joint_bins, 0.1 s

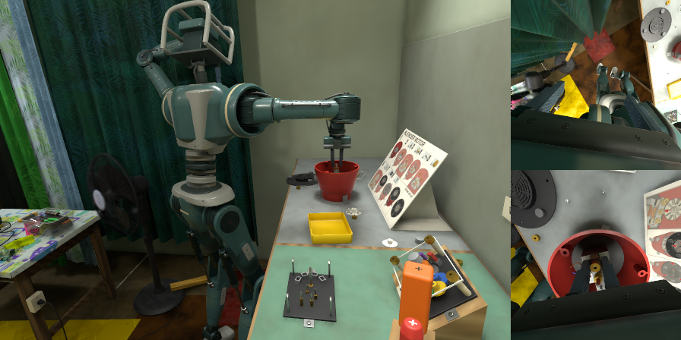R joints 87 57 -99 98 -93 78 7, 468 -298 142, 0 1 -100, 57 -82 -1, 22. L joints 6 131 41 114 -31 104 -133, 247 252 523, 0 0 -100, 0 -100 0, 110. Torso joints 470. Base. Camera -626 -987 541, 63 71 -30, 73 -68 -8

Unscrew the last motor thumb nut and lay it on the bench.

128 129 128 129 128 128 128 51 128 128 128 128 128 128 128 255 128 128 128 128
